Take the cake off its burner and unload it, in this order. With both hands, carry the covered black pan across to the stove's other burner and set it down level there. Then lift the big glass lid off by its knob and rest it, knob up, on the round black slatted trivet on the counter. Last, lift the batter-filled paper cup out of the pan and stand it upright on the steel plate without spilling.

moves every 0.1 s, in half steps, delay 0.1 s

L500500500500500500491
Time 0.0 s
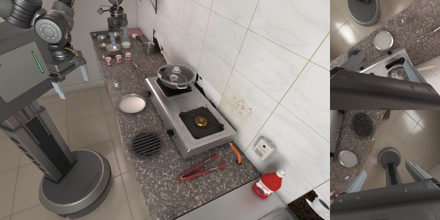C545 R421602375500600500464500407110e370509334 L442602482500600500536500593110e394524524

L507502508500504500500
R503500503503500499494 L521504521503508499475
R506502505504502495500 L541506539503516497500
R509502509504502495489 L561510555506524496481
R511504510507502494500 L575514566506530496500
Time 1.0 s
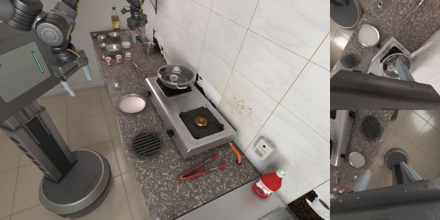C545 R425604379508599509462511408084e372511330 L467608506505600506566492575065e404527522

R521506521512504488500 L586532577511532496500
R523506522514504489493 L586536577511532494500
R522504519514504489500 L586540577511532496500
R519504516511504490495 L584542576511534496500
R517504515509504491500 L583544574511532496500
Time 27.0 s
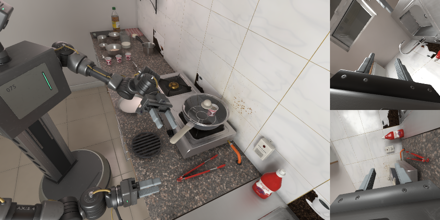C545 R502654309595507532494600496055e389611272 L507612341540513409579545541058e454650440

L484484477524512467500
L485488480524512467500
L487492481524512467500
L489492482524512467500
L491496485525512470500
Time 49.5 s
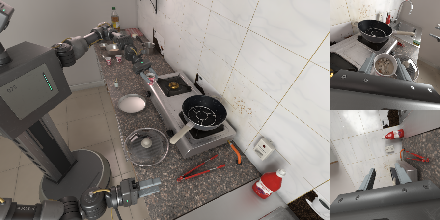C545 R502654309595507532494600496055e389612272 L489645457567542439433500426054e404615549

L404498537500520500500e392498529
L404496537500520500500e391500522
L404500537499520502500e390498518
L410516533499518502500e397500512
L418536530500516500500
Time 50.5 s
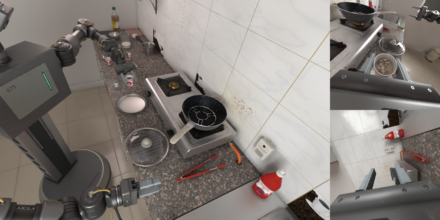C545 R502654309595507532494600496055e389611272 L454664470551542425417500444054e367615555

L498598499e538522498
L498590499e543516498
L499582502
L499562502
L500544500e545496494
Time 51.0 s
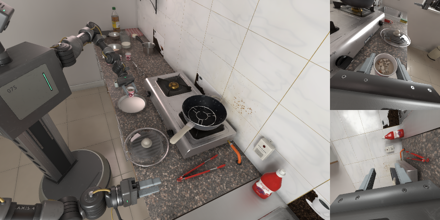C545 R502654309595507532494600496055e389611272 L454684470551542425417500444054e376620555

L498522499
L498510499
hold
hold
L500512500e516496499
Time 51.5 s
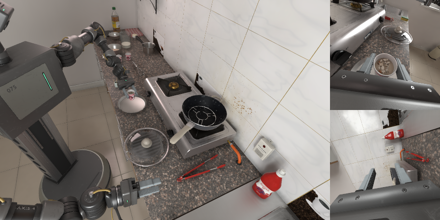C545 R502654309595507532494600496055e389611272 L454691470551542425417500444054e382620554

L500528500e544494492
L500546500e560496488
L500552500e569504484
L500550500e566508482
L498544499e559512483
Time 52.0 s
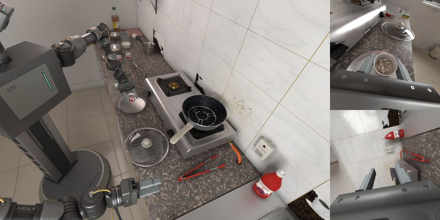C545 R502654309595507532494600496055e389611272 L454698470551542425417500444054e392619552

L500530500e542510486
L498520499
L500508500
L500504500500500500530
hold
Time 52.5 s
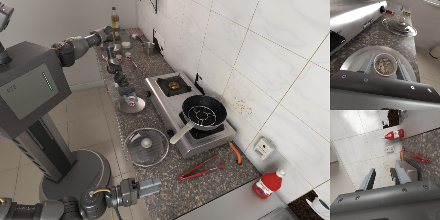C545 R502654309595507532494600496055e389611272 L454705470551542425417500444054e402621549

hold
hold
hold
hold
hold
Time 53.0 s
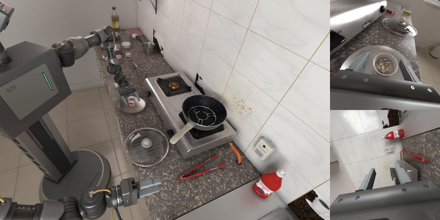C545 R502654309595507532494600496055e389611272 L454705470551542425417500444084e402621549

hold
L498482504
L494464508e462478515
Re499500502 L490440513e442462520
L485428517e433452517
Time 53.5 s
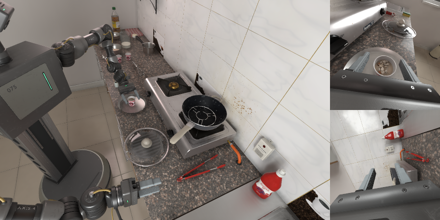C545 R503654309595507532494600496055e389611272 L453701471551542425417500444084e398619551

L485416524
L482412529
L478416534
L475422535
L478438529
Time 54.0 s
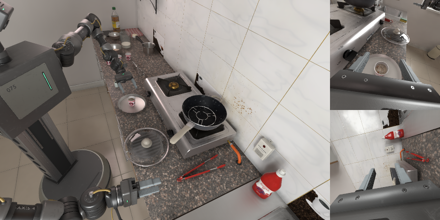C545 R502654309595507532494600496055e389611272 L449681478551543425417500444084e378606555

L484458521
L493478510
hold
hold
hold
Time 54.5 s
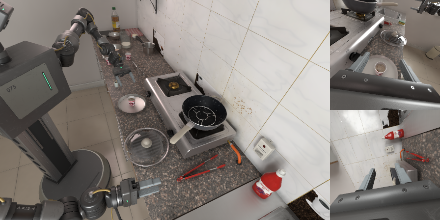C545 R502654309595507532494600496055e389611272 L446673482551542425417500444084e368599554

hold
hold
hold
hold
hold
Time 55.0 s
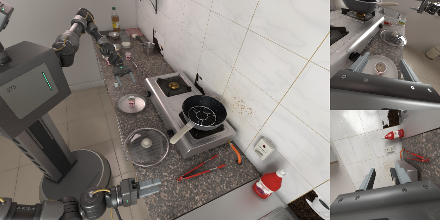C545 R502654309595507532494600496055e389611272 L446673482551542425417500444084e368599554

hold
hold
hold
hold
hold
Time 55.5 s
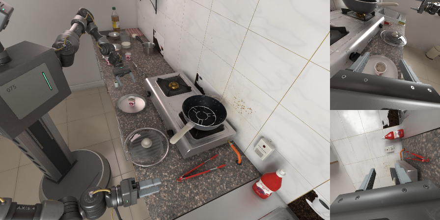C545 R502654309595507532494600496055e389611272 L446673482551542425417500444084e368599554

hold
hold
hold
hold
hold
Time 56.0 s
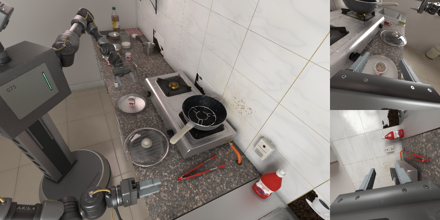C545 R502654309595507532494600496055e389611272 L446673482551542425417500444084e368599554

done
